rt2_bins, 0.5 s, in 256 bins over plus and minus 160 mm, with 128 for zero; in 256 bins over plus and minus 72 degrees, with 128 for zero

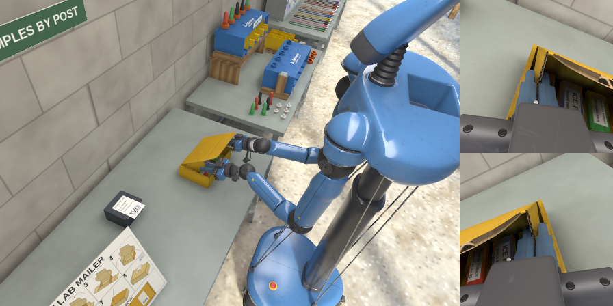R 569 -175 117, 93 -12 -34, -19 -97 -15, 7. L 584 40 113, 94 -1 -35, 4 -99 15, 7. Base. Camera 204 962 1207, 20 -69 -70, -93 -36 9

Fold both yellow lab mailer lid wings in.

0 128 128 128 128 128 128 238 122 131 131 128 128 128 189 128 128 128
